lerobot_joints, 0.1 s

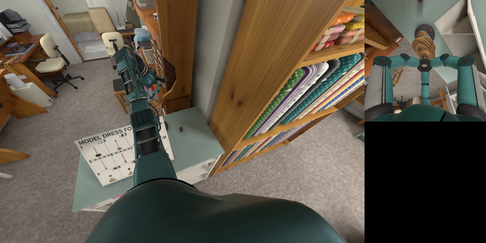R joints 3 66 62 -38 -107 -130, 655 -93 1088, 0 1 -100, -33 95 1, 25, tips 0 -22 136, 17 10 136, -18 10 136. Torso joints 655. Base. Head -24 52. Camera 99 -30 1543, 56 -25 -79, -41 -91 0
{"j1.pos": 2.8, "j2.pos": 66.3, "j3.pos": 62.0, "j4.pos": -38.2, "j5.pos": -107.0, "j6.pos": -130.5, "grip.pos": 17, "thumb_x.pos": 0.0, "thumb_y.pos": -21.8, "thumb_z.pos": 135.5, "index_x.pos": 17.3, "index_y.pos": 10.0, "index_z.pos": 135.7, "middle_x.pos": -17.7, "middle_y.pos": 10.2, "middle_z.pos": 135.9, "t1.pos": 655.1, "forward.pos": 0.0, "left.pos": 0.0, "turn_left.pos": 0.0, "pan.pos": -24.1, "tilt.pos": 52.1}

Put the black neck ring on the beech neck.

{"j1.pos": 2.9, "j2.pos": 65.3, "j3.pos": 62.4, "j4.pos": -38.1, "j5.pos": -106.5, "j6.pos": -130.2, "grip.pos": 7, "thumb_x.pos": 0.0, "thumb_y.pos": -17.8, "thumb_z.pos": 133.4, "index_x.pos": 13.3, "index_y.pos": 4.0, "index_z.pos": 131.8, "middle_x.pos": -12.6, "middle_y.pos": 4.2, "middle_z.pos": 131.9, "t1.pos": 655.1, "forward.pos": 0.0, "left.pos": 0.0, "turn_left.pos": 0.0, "pan.pos": -24.1, "tilt.pos": 52.1}
